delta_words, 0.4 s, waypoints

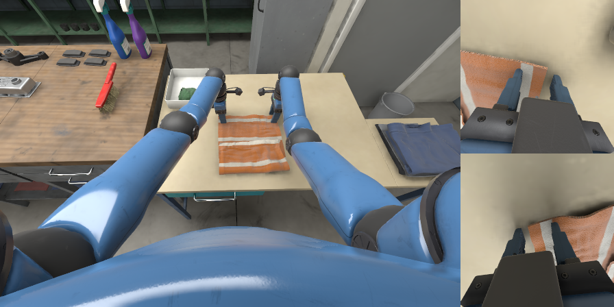R 212 696 591, -7 100 -7, 4 -7 -100, 45. L -34 695 590, 11 99 -1, -3 2 100, 48. Base. Camera 1511, 0 88 48, 100 0 0

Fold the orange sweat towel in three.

R down 4 near 2 close 9 L right 1 down 3 near 2 close 10 B500500500
